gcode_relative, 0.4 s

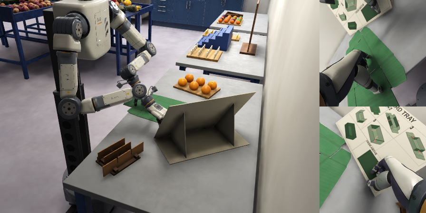R 523 -222 894, 23 -7 -97, 92 -30 24, 11, tips 15 28 125, 15 64 125, 7 43 75, -10 40 66, -21 39 60. L 350 -6 862, 3 13 -99, -95 32 1, 73, tips 15 12 122, 15 -108 123, 6 -44 74, -10 -40 66, -22 -39 60. Base. Camera 700 -1262 1624, -17 85 -50, 97 22 4

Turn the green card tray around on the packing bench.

T1 G91 G1 X24.8 Y-4.2 Z-4.0 A0.0 B0.0 C0.0 S11.9
T2 G91 G1 X0.0 Y0.0 Z0.0 A0.0 B0.0 C0.0 S57.8
